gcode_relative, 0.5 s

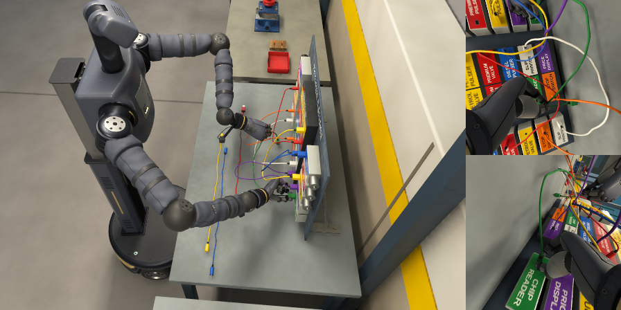R 661 -224 75, 90 -7 -44, 5 100 -6, 4, tips 17 34 124, 16 61 126, 6 45 63, -10 43 56, -22 42 51. L 593 63 128, 61 54 -57, -66 75 0, 0, tips 15 -41 125, 16 -52 126, 7 -45 63, -10 -41 57, -22 -41 52. Base. Camera 435 -960 1260, 0 62 -78, 100 -1 0

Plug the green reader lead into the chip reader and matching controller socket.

T1 G91 G1 X0.0 Y0.0 Z0.0 A0.0 B0.0 C0.0 S0.0
T2 G91 G1 X1.6 Y5.8 Z72.7 A0.0 B0.0 C0.2 S0.0
T2 M100 (ring) -0.4 -1.4 -0.8
T2 M100 (little) -0.4 -1.1 -1.0
